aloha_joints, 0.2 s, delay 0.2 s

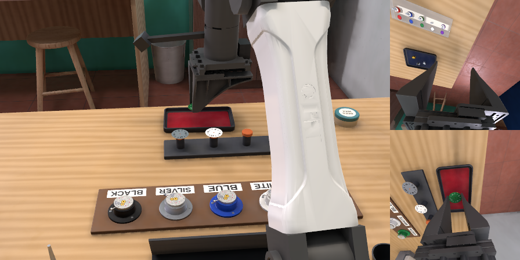R joints 0 38 71 70 89 90, 496 -255 844, 1 1 -100, 100 0 1, 27. L joints 0 22 79 77 90 2, 395 296 913, 3 0 -100, -4 100 0, 75. Camera -127 -162 1194, 83 -12 -54, -15 -99 -1
[0.005, 0.391, 1.381, 1.344, 1.567, 0.042, 1.00, -0.003, 0.670, 1.236, 1.229, 1.559, 1.564, 0.36]

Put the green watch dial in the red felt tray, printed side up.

[0.005, 0.391, 1.381, 1.344, 1.567, 0.042, 1.00, -0.007, 0.689, 1.217, 1.232, 1.559, 1.560, 0.34]
